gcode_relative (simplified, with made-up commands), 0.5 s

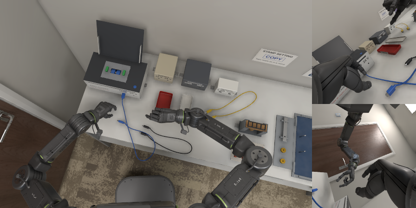R 479 -66 187, 38 79 -49, -32 61 73, 18, tips 12 18 104, 13 61 106, 5 36 62, -8 34 56, -18 32 50. L 522 118 106, 9 -28 -96, -80 55 -24, 10, tips 12 -23 105, 13 -56 105, 6 -37 62, -8 -33 56, -18 -33 50. Base. Camera 218 -74 1159, 31 -2 -95, -4 -100 1

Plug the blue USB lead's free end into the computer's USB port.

T1 G91 G1 X0.0 Y0.0 Z0.0 A0.0 B0.0 C0.0 S18.3
T2 G91 G1 X-18.0 Y-12.5 Z-38.8 A-3.5 B12.2 C8.9 S10.6
